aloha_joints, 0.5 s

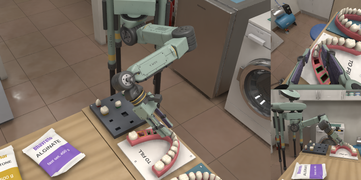R joints -49 111 93 94 111 105 -110, 812 169 46, 23 68 -70, 94 -33 -1, 35. Torso joints 602. Base. Camera 1604 106 933, -75 -5 -66, -8 100 1
[-0.854, 1.939, 1.615, 1.647, 1.940, 1.831, -1.924, 0.29, 0.602, 0.000, 0.000, 0.000]

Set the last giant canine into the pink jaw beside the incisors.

[-0.852, 1.971, 1.583, 1.647, 1.911, 1.854, -1.907, 0.29, 0.602, 0.000, 0.000, 0.000]
